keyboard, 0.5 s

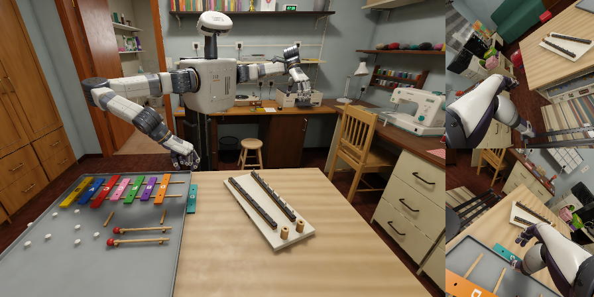R -148 408 655, 0 100 0, 99 0 11, 38, tips 15 20 125, 24 73 125, 6 73 125, -10 40 66, -21 39 60. L 360 224 1016, 0 100 0, -26 0 96, 96, tips 15 12 123, 21 -106 124, 4 -106 125, -13 -107 122, -28 -104 102. Base. Camera 533, 0 45 89, 100 1 0

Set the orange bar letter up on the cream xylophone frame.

R> a84 f55 w8 e3
